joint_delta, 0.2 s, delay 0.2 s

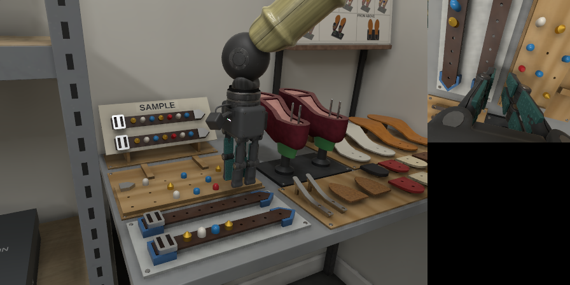R joints 131 13 29 98 -41 -47 134, 768 -89 50, -1 1 -100, 100 -4 -1, 23. Torso joints 524. Camera 291 218 325, 83 -43 -35, -45 -89 2

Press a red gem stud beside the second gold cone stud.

R460509493443493488465500 T501
